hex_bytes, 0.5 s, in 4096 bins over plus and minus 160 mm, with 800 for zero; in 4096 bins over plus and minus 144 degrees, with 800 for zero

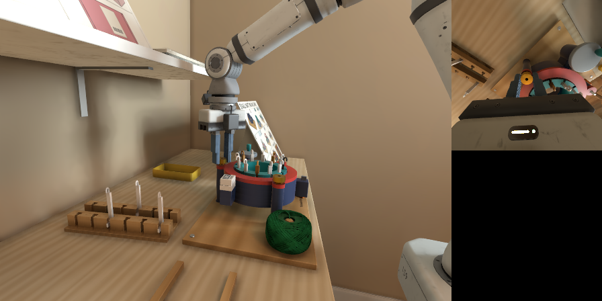R -6 151 588, 0 100 0, 81 0 58, 25. Base. Camera 1060, 1 22 98, 100 -3 0

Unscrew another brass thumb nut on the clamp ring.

8037FF7F78017FDA02A3C800800800
